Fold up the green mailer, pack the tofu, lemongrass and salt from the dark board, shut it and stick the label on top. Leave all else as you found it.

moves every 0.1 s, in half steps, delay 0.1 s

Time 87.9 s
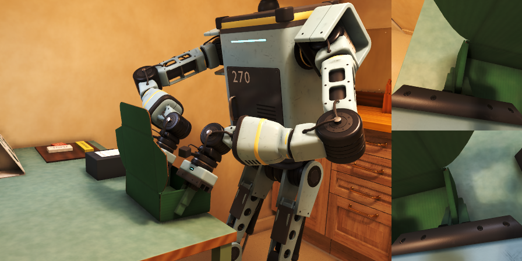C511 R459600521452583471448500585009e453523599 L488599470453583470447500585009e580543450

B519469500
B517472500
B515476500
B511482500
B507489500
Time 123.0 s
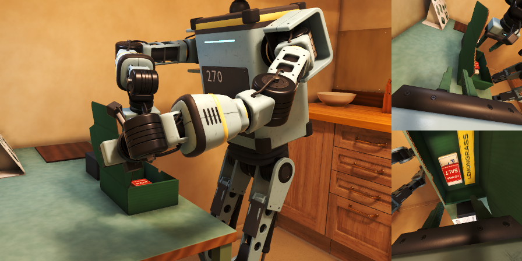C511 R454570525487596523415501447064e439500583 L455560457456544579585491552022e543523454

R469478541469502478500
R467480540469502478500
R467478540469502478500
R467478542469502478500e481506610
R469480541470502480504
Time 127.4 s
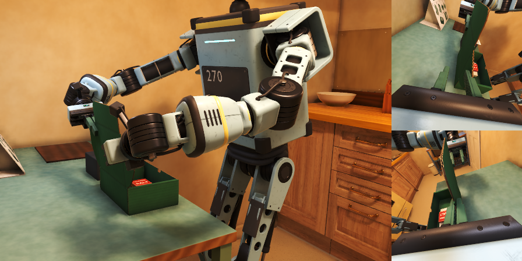C511 R430558515552543426416509446002e431526626 L456561462456544578584490553042e548526453

L510494554
L495496561503500501496
L481496558e494502502
L473498550502500499481
L469500539
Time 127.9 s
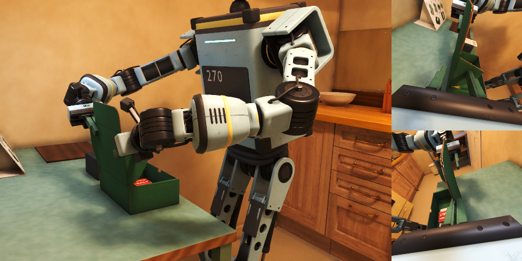C511 R430558515552543427416510446002e431526626 L457560476455543578584490554047e556527452

L471504525500500500485
L479502511
L487500505500500500482
L492500501
hold
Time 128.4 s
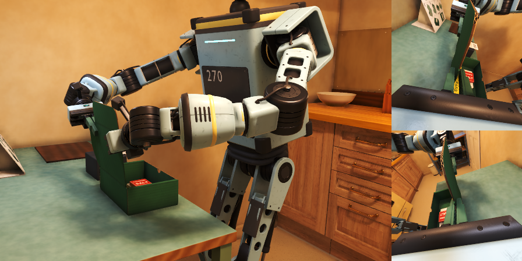C511 R430558515552543426416510447002e431526626 L451560482456544578584490553008e551528454

L496500500
R504502498501500502500
hold
hold
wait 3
R503502497501500502510
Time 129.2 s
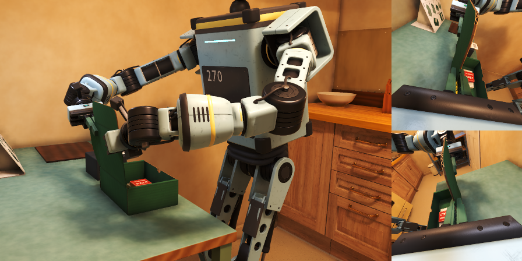C511 R430558515552543426416510447002e431526626 L451560482456543579585490552006e550528454

R500500500500500500518
R487488516502498499500
R471472536
R458456554
R449452560e487470542
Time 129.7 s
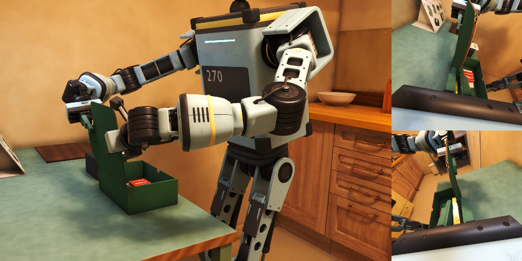C511 R427555519552544427416510446020e430525628 L451560482456543579584490553006e550528454

R434464540e489472509
R428488510e495484467
R444524491e501500450
R469558487500500500503
R502568495
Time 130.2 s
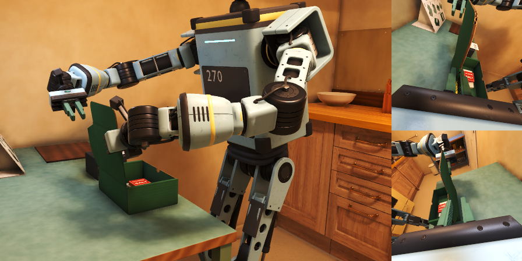C511 R410550526552544427416510446020e428520627 L450560482456544578584490553006e550528454

R530554505500500500513
R548532512
R556508514500502500514
R560500499e503502538
R559500480
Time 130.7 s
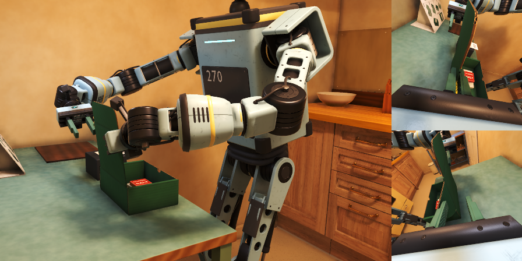C511 R418561528552544426416510447049e431527632 L451560482457543579585490552006e550528454

R552500463
R544500454500498500482
R528502454 L496500500
R515498457500500500472
R507500469
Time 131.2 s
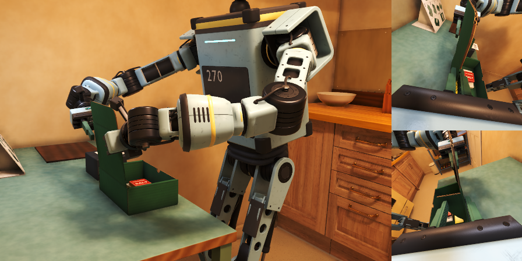C511 R431561519553543427416510446033e432528629 L451560481455543578584490553006e550528454

R507500480500500500490
R500502489500500500487
hold
R501500497500502500497
hold
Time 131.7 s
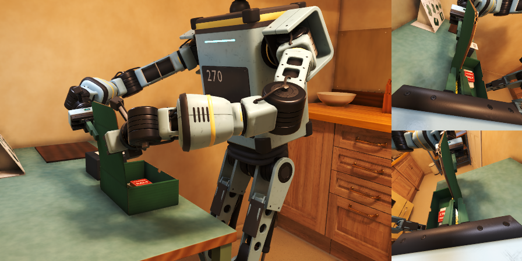C511 R431561514553544427417511446007e432528624 L451560481456543579585490552006e550528454

hold
hold
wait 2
R498502496500502500503
R498500496501500502510
R498500501
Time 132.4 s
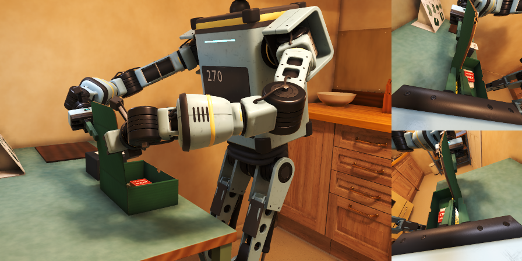C511 R431561514553544427417511446015e432528624 L451560481456544578584490553006e550528454

R494496507
R482490520498502501497
R473482533498502501494e491486525
R465478541e489480531
R464476543500500500500
